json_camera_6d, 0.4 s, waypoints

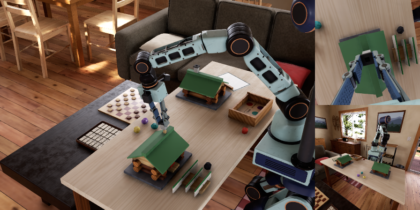R 19 63 1528, 25 78 57, 81 16 -57, 27. Base. Camera 1093, -3 -84 -55
{"arm": {"position": [0.019, 0.063, 1.528], "rotation": [0.536, -0.605, 0.589, 0.806, 0.159, -0.570], "gripper": 0.027}, "base": [0.000, 0.000, 0.000]}

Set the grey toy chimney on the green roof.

{"arm": {"position": [0.017, 0.071, 1.531], "rotation": [0.533, -0.611, 0.586, 0.805, 0.153, -0.573], "gripper": 0.018}, "base": [0.000, 0.000, 0.000]}
